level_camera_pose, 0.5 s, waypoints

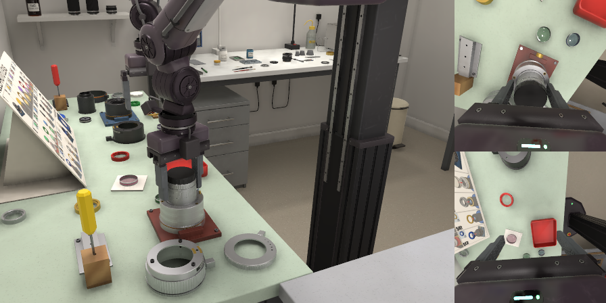R -186 296 985, 0 100 0, 91 0 41, 110. L -88 382 698, 0 100 0, 75 0 66, 68. Base. Camera 471, 0 40 92, 100 -1 0
R453574496500600500591500541110 L478596424500600500575500566068 B500500500

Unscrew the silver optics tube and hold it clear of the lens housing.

L478596424500600500574500567040
